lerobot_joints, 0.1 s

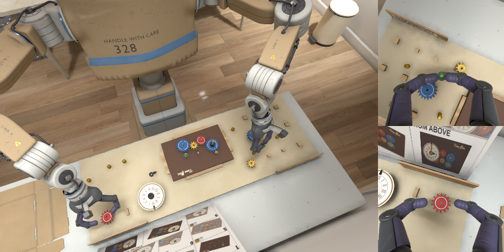R joints 101 39 -128 86 -33 -7 -148, 559 -304 871, 48 14 -86, 27 -96 0, 49, tips 0 -33 131, 0 33 131. L joints 102 28 -113 87 -71 -12 -95, 518 300 910, 33 17 -93, 46 -89 0, 11, tips 0 15 130, 0 -12 131. Torso joints 499. Base. Camera 700 -41 1651, -42 13 -90, 34 94 -2
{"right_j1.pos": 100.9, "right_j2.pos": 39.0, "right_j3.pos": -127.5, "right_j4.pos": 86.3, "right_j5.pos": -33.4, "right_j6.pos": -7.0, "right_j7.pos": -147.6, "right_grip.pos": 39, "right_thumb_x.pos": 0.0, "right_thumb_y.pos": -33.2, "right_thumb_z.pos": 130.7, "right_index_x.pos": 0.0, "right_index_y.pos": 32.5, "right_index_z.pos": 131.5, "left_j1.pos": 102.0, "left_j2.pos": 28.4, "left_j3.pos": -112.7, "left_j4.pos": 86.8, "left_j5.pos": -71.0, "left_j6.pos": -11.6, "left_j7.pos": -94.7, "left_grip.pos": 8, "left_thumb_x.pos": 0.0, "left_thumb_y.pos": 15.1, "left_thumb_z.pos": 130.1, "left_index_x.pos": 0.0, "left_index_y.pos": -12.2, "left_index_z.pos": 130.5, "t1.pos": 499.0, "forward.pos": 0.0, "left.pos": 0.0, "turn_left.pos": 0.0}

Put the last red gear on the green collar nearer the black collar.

{"right_j1.pos": 100.9, "right_j2.pos": 39.0, "right_j3.pos": -127.5, "right_j4.pos": 86.3, "right_j5.pos": -33.4, "right_j6.pos": -7.0, "right_j7.pos": -147.7, "right_grip.pos": 39, "right_thumb_x.pos": 0.0, "right_thumb_y.pos": -33.2, "right_thumb_z.pos": 130.7, "right_index_x.pos": 0.0, "right_index_y.pos": 32.7, "right_index_z.pos": 131.6, "left_j1.pos": 103.6, "left_j2.pos": 22.2, "left_j3.pos": -112.5, "left_j4.pos": 90.4, "left_j5.pos": -73.1, "left_j6.pos": -10.3, "left_j7.pos": -86.4, "left_grip.pos": 0, "left_thumb_x.pos": 0.0, "left_thumb_y.pos": 6.1, "left_thumb_z.pos": 125.1, "left_index_x.pos": 0.0, "left_index_y.pos": 0.8, "left_index_z.pos": 122.5, "t1.pos": 499.2, "forward.pos": 0.2, "left.pos": 0.2, "turn_left.pos": 0.0}
